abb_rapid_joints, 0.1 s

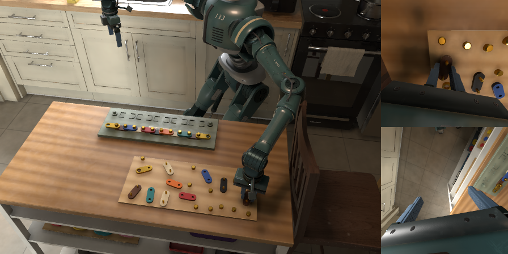R joints 112 33 -99 79 -73 97 -135, 525 -185 269, 0 0 -100, 0 100 0, 110. L joints 60 83 -77 57 -84 75 14, 350 684 28, -1 0 -100, 66 -75 -1, 25. Torso joints 385. Base. Camera 838 1180 1043, -32 -63 -71, -89 46 0
T_ROB_R: MoveAbsJ [111.7,33.2,-98.9,78.9,-72.9,96.6,-134.8], vmax, fine, tool0;
T_ROB_R: g_MoveTo 110.0;
T_ROB_L: MoveAbsJ [60.5,82.8,-76.9,57.1,-84.3,74.8,14.1], vmax, fine, tool0;
T_ROB_L: g_MoveTo 24.8;
Set_torso [384.5];
Set_base [0.0,0.0,0.0];

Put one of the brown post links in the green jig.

T_ROB_R: MoveAbsJ [111.7,33.3,-98.9,79.0,-72.9,96.6,-134.8], vmax, fine, tool0;
T_ROB_L: MoveAbsJ [62.8,85.9,-75.1,63.6,-86.3,78.7,14.6], vmax, fine, tool0;
T_ROB_L: g_MoveTo 0.4;
Set_base [-0.2,-0.1,0.0];
